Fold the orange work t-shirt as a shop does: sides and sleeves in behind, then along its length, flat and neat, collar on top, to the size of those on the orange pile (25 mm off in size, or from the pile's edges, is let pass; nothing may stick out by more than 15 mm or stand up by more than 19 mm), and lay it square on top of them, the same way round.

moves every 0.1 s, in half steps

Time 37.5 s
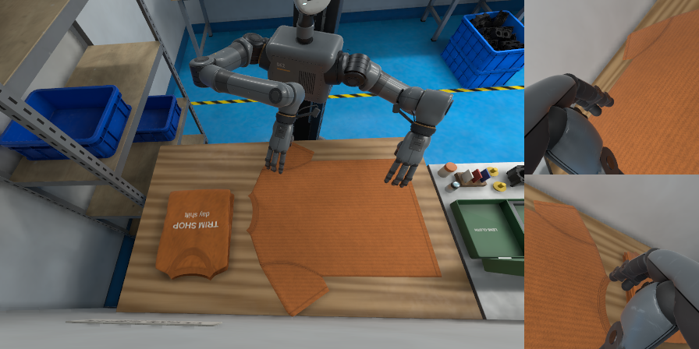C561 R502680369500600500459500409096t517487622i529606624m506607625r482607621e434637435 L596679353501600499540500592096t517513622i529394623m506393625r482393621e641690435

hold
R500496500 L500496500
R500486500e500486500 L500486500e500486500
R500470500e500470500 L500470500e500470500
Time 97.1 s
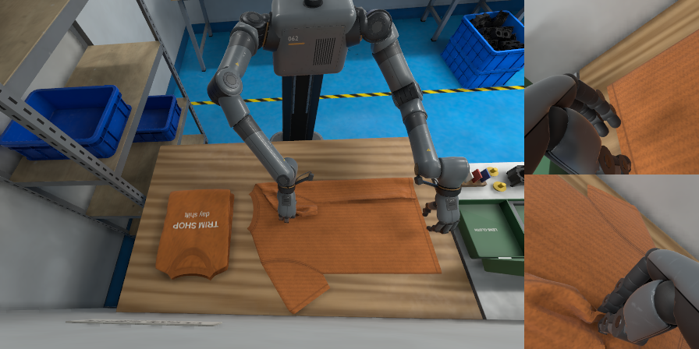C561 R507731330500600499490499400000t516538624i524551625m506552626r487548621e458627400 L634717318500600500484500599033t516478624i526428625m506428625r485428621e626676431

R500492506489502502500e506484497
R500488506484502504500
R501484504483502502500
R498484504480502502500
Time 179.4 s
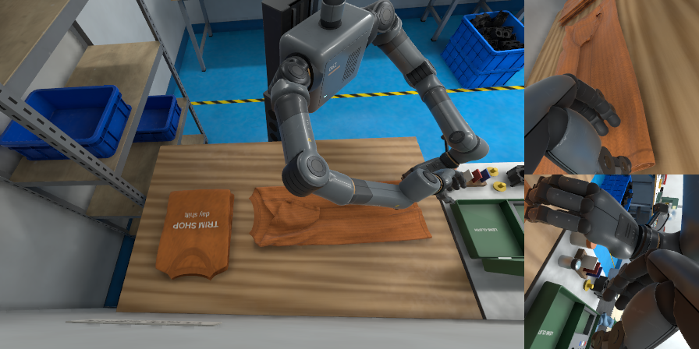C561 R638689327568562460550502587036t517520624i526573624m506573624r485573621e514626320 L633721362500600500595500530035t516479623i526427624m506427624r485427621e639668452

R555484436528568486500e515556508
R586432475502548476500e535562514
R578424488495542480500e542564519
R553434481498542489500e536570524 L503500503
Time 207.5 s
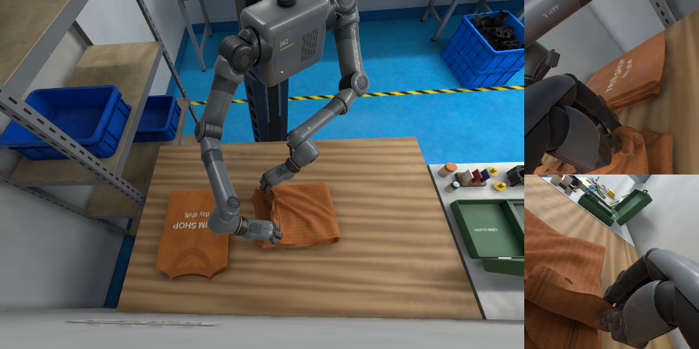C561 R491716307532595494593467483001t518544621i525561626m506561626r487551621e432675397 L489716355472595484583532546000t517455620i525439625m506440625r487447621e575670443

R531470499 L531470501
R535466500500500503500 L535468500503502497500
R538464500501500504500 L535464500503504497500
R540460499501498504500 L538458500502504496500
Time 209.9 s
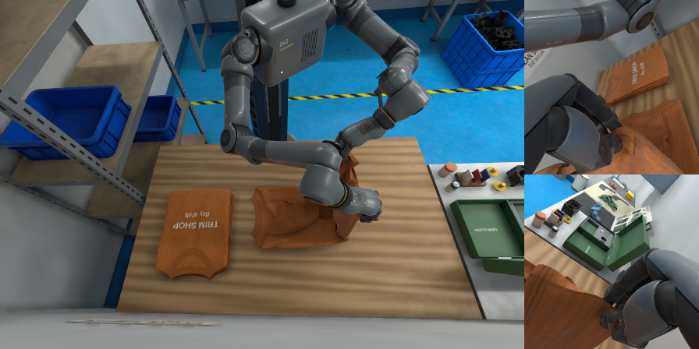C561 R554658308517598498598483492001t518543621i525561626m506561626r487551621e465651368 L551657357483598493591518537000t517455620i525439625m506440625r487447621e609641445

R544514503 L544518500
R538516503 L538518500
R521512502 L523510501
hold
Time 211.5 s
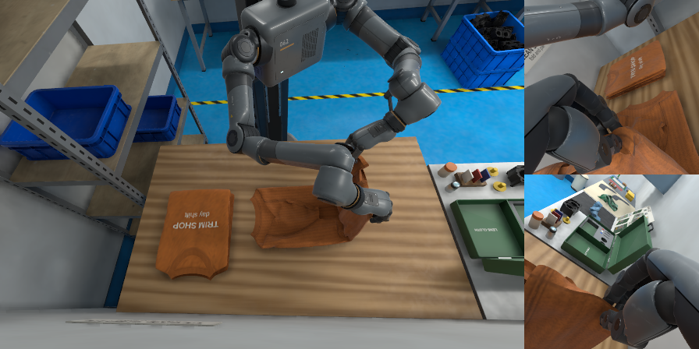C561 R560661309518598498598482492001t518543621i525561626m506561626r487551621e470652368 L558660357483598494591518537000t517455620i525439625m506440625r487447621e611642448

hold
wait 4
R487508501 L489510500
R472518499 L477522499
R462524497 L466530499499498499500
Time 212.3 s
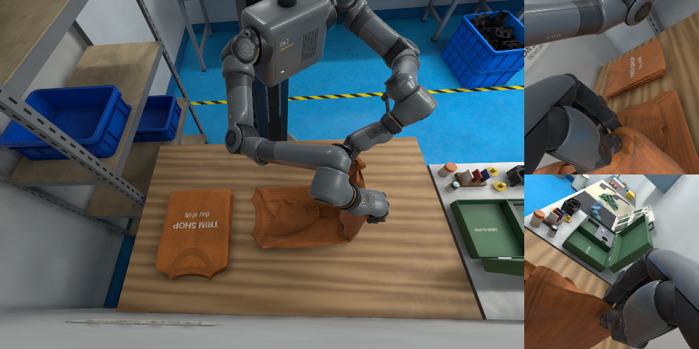C561 R559662309518598498598482492001t518543621i525561626m506561626r487551621e468653368 L557662357483598494591518538000t517455620i525439625m506440625r487447621e610644447

R458528498501500499500 L462532500497498500500
R452532498 L457534501
R450536499501502499500 L457540501500498503500
R450538499 L455544501500498503500
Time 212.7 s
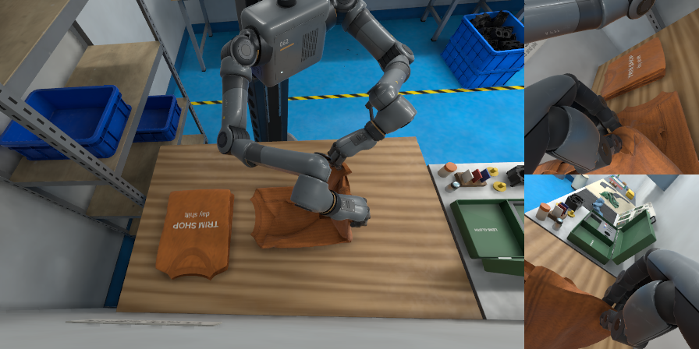C561 R549669308518598498598482491001t518543621i525561626m506561626r487551621e460658371 L548670356483598492591518538000t517455620i525439625m506440625r487447621e607648447

R449542498500502497500 L450544499498498504500e486520499
R446546498 L450546499
R445550499500502497500 L449548501497496503500
R446552498500502497500 L449550501497496503500
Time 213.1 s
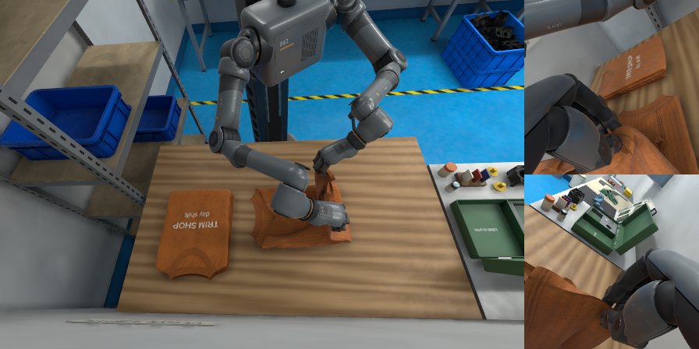C561 R536680308521598498597479489001t518543621i525561626m506561626r487551621e451663376 L536681356481598491589521540000t517455620i525439625m506440625r487447621e604653447

R446554498500500497500 L448552499498498504500
R446554498499502496500 L448552499498496504500
R446556498500502494500 L448554499498496504500
R445556499502502496500 L446552500497498506500
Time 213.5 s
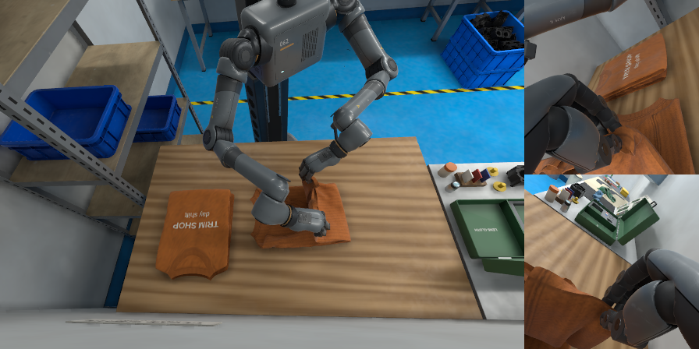C561 R526690307523597497597477488001t518543621i525561626m506561626r487551621e443668383 L526692355479597490588523542000t517455620i525439625m506440625r487447621e598659446

R446554498500502497500 L448552499496498504500
R448552499499502496500 L449550501497496503500
R449550498499502496500 L449548501498496504500
R449550498499502496500 L450546499498498504500
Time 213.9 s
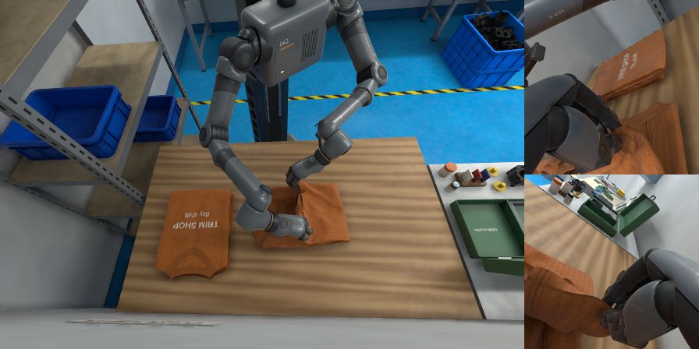C561 R512704306527596496595473487001t518543621i525561626m506561626r487551621e438671388 L513705355476596488586527544000t517455620i525439625m506440625r487447621e590665446

R453548499500502497500 L455546498497498503500
R455544498500502497500 L457544501497498503500
R458540498499502496500 L460538501498498504500
R462538500 L463536501498498504500
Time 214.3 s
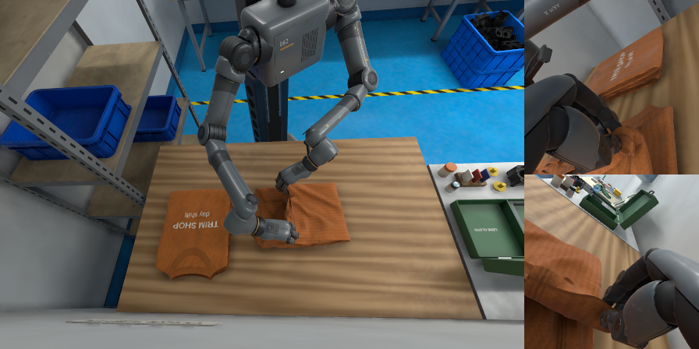C561 R502714306530595496594470485001t518544621i525561626m506561626r487551621e436673392 L503715355474595487585530544000t517455620i525439625m506440625r487447621e583669445

R465536500500502497500 L466532499497498503500
R469532499500502497500 L469530499497498503500
R475524499 L476526500
R484514501 L484514501
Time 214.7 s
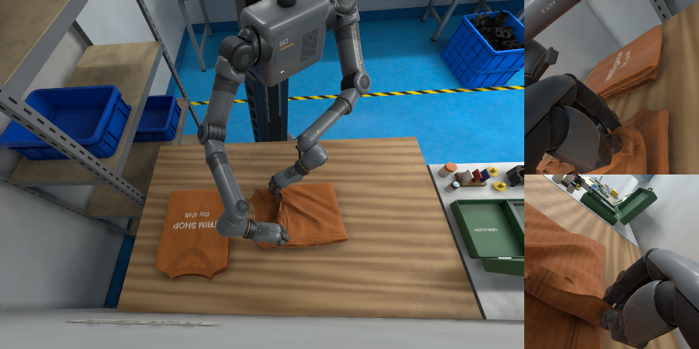C561 R495721306532595495594468485001t518544621i525561626m506561626r487551621e435674394 L497721354472595485584532545000t517455620i525439625m506440625r487447621e577671445

R496504501500500500500
hold
hold
hold
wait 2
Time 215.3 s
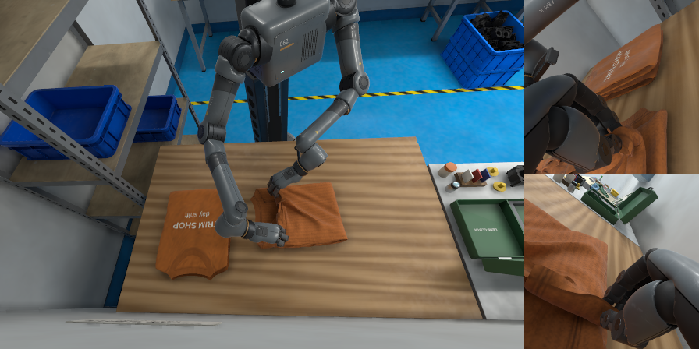C561 R495721306532595495594468485001t518544621i525561626m506561626r487551621e435674394 L496722354472595485584532545000t517455620i525439625m506440625r487447621e576672445

R494504500 L494504500
R487510498500498500500 L489508500501502499500
R482514498499496501500 L482512501503504494500e487486482
R479516498500494503500 L479514500503506494500e487480477
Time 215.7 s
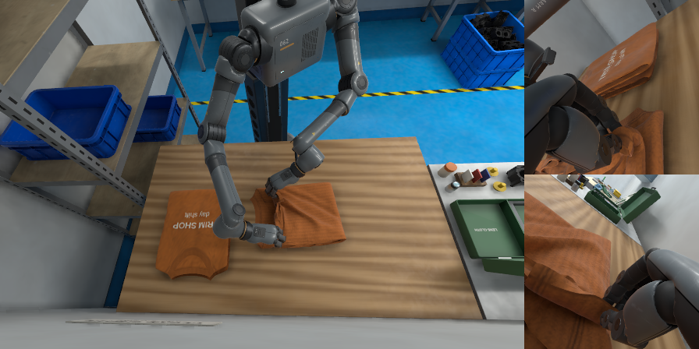C561 R492724306531595495594469487001t518544621i525561626m506561626r487551621e435674393 L493724354474596487585529543000t517455620i525439625m506440625r487447621e574670443

R476516498500494503500 L476516500503506494500e484476474
R476516498500494503500 L476518500505504493500e481474474
R476518498500496503500 L476518500505504493500e476476476
R477518499500496503500 L480516499502506493500e474480480
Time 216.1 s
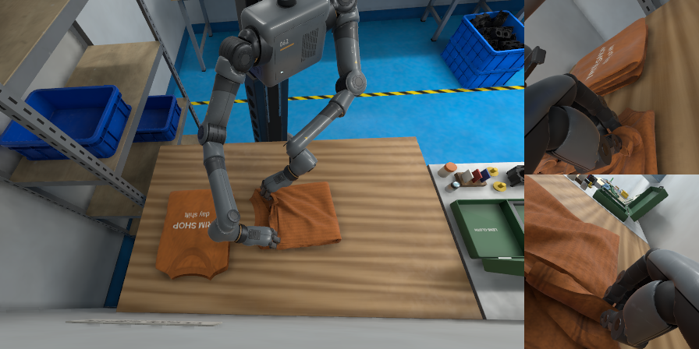C561 R487728305529596497595471490001t518543621i525561626m506561626r487551621e436673391 L488728354478597490588524541000t517455620i525439625m506440625r487447621e570665438

R480514499500496503500 L482512501500504494500e478484485
R485510498501496501500 L486510502502504496500e481486488
R492506500501498501500 L493506501
L497502500
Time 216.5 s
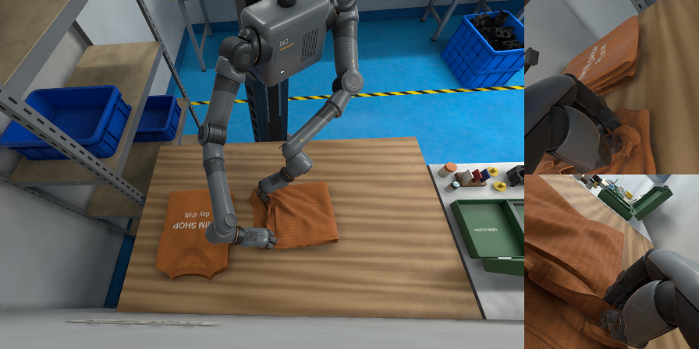C561 R484730305528596498596472492001t518543621i525561626m506561626r487551621e437672390 L486730354480598491590522539000t517455620i525439625m506440625r487447621e566662435

hold
hold
hold
R499500499500500503500t505532482 L497500500t505471483
R499500499501500507500t503523489i498478491m500488495r500502500 L496498498500498503500t503479489i498520491m500511495r500499500e503492494
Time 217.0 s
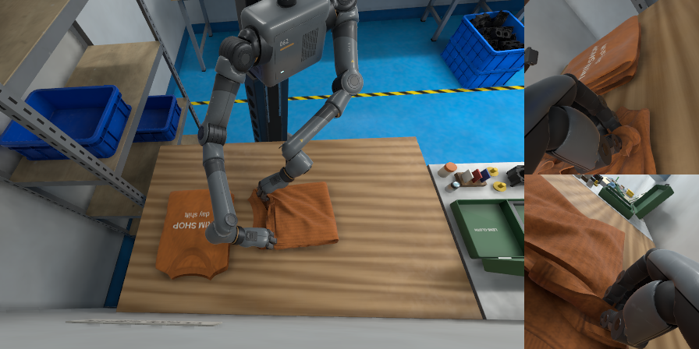C561 R484730305527596498596473492001t518543621i525561626m506561626r487551621e437672390 L485729354480598491590522539000t517455620i525439625m506440625r487447621e566662435

R500500500500498508500t500504498i499491496m500496497r499507500 L496498498t501498499i499508497m500503498r499494500e505488493
R500500500500498508500t499493502i500497499m500498499r499508500 L496498498500498503500t500510503i500502499m500500499r499493500e503490494
R500500500500500508500t499486502i500503499m500503499r499509500 L496496498500498503500t499516503i500497499m500496499r499490500e503492494
R500498500501500507500t499490502i500501499m500501499r500504500 L496496498500498503500t500513503i500498500m500498500r500496500e504492496
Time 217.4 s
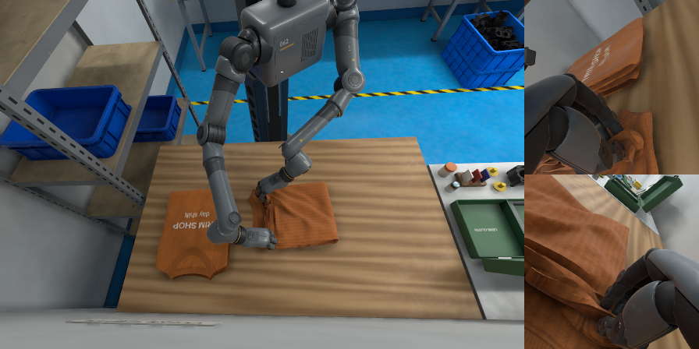C561 R483730305521598498597479492008t517536623i525560625m506560625r486559621e436671390 L484729354478597491589524540007t517463623i525440624m506439624r486439621e566660434

R500498500501498507500t500488501i501507499m500506499r499507500 L496498498499498501500t500515501i501493500m500494500r499494500e502492496
R500498500500498508500t500495500i500503500m500502500r500503500 L496496498497498503500t500510501i500497500m500498500r500498500e503490494
R500500500500500508500t500492500i501506501m500506501r499506500 L496496501t500511500i500495500m500495500r500495500e503490494
R497500500501500507500i500503501m500503501r500503500 L497498500500498503500t500505500r500497500e502492496
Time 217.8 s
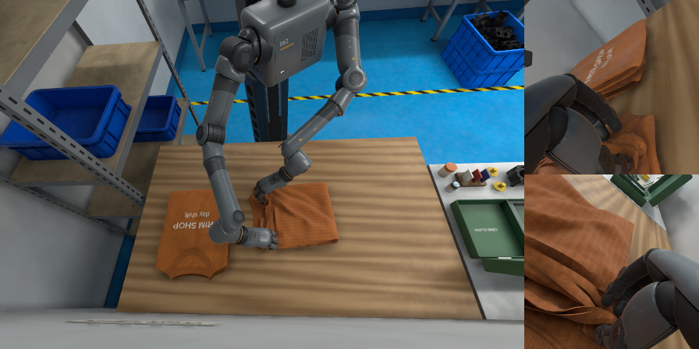C561 R483730305515599499599485493024t517526623i525566625m506566625r486566621e436670389 L483728353477597489588526541029t517479624i525433624m506434624r486433621e567658433

R499498499501498507500t500492500i500505500m500505500r500505500 L496496498500498503500t500501499i500496500m500495500r500496500e500496497
R499498499500498508500t500497500i500502500m500503500r500503500 L493496498t500498500i500497500r500497500e497500500
R492500500501500510500t500498500i500505500m500505500r500505500 L487496501498498504500t500499500i500496500m500496500r500496500e496502498
R482500501501500510500i500503500 L480498502t500501500i500496500m500496500r500496500
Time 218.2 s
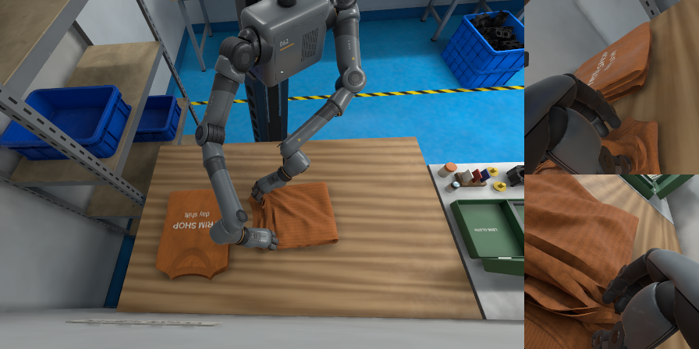C561 R481729304508600499599492494034t517521623i526571625m506571625r485571621e436669388 L481727353474596488586528542033t517478624i526429625m506429624r485429621e567657432

R479498500500500508500t500498500i500505500m500505500r500505500 L477498502497498503500t500503500i500496500m500496500r500496500
R476498500500500508500t500499500i500502500m500502500r500502500 L477498502497496503500t500502500
R476498498501500510500t500496500i500504500m500504500r500504500 L479498503500496503500t500504500i500496500m500496500r500496500
R479498498502500509500t500498500i500502500m500502500r500502500 L479496503500498503500t500502500i500498500m500498500r500498500
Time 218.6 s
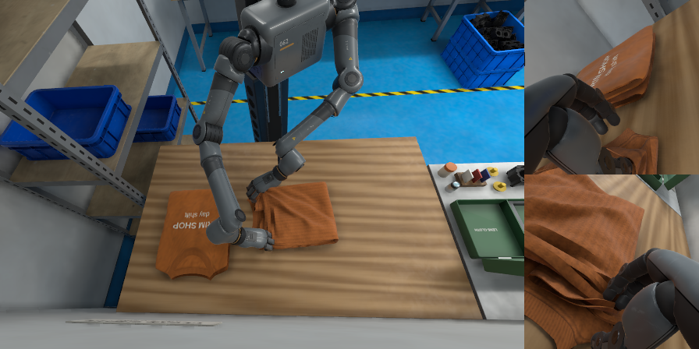C561 R476729304501600500600499494040t517518623i526575625m506575625r485576621e434668388 L476727353473595487585530544041t516482624i526424625m506424624r485424621e564657432

R480498499501500504500t500496500i500504500m500504500r500504500 L479496503t500504500i500496500m500497500r500496500
R479498500t500498500i500502500m500502500r500502500 L480498502497498503500i500498500r500498500
R477498499t500496500i500503500m500503500r500503500 L480498502t500504500i500497500m500497500r500497500
R477498499t500498500 L480496505498500504500t500502500
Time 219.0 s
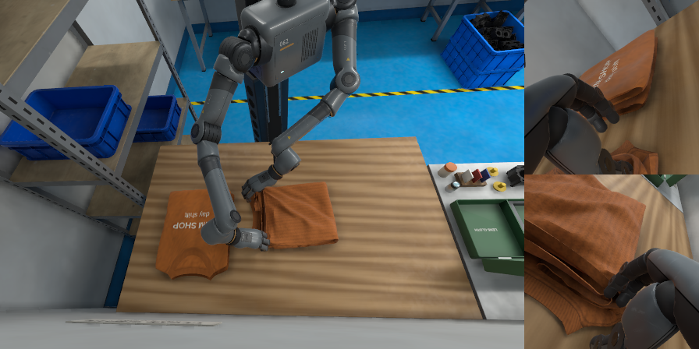C561 R471729304500600500600500494047t517515623i526579625m506579625r485579621e432667388 L471726354471595485584532544047t516485624i526421625m506421624r485421621e562658432

R480498499t500497500i500503500m500503500r500503500 L480496505t501503500i500497500m500497500r500497500
R480498499i500503500 L481494503
R483486499500500497500 L486484502499500501500
R489472500499500496500i500501500 L491472502
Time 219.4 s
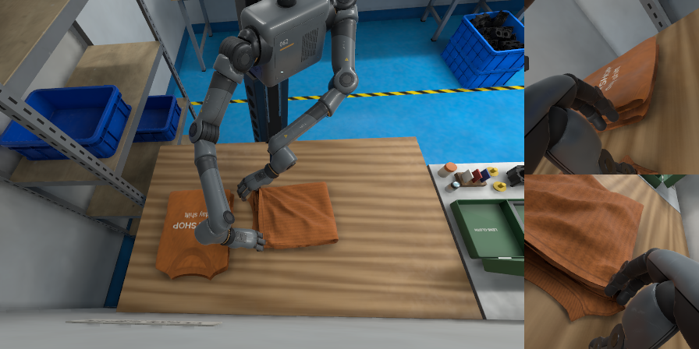C561 R467726304502600500600498494052t516513623i527581625m506581625r484581621e431666388 L468723354470594484583534544052t517487624i527419625m506419624r484419621e560658432

R492466500500500494500 L496466504e516482491
R493468501500500494500 L496468504e515476486
R496482498 L497480503
hold
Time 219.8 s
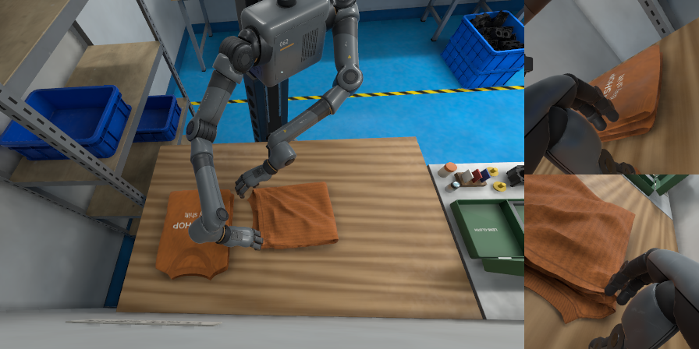C561 R466721304504600500600496494052t516513623i527581625m506581625r484581621e429665389 L467718355470594484583534544052t517488624i527419625m506419624r484419621e563654430

R500498500
hold
hold
R500500500
hold
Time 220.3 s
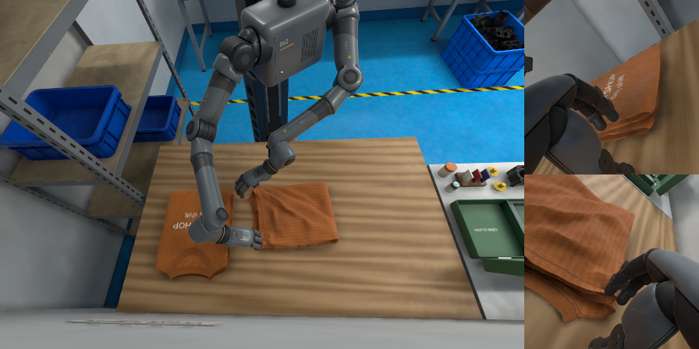C561 R466721304504600500600496494052t516513623i527581625m506581625r484581621e429665389 L467718355470594484583534543052t517488624i527419625m506419624r484419621e563654430

Ri500499500 L503500500t500499500i500501500
R506496500 L508496500501496499500
R513492499 L514490503503490497500e520502504
R517490498499498499500 L517488506502488496500e525506507
